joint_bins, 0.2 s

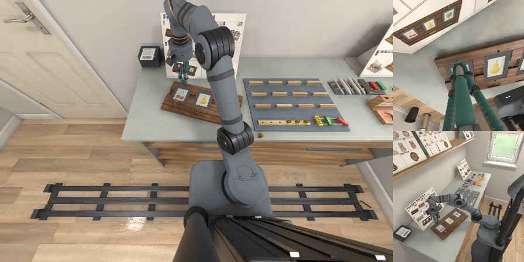R joints -14 -17 33 62 -31 102 -15, 575 254 64, 0 0 -100, 25 -97 0, 13. Torso joints 550. Base. Camera 4 171 564, 46 1 -89, 3 -100 0

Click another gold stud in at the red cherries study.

128 128 129 127 128 128 128 14 128 128 128 128
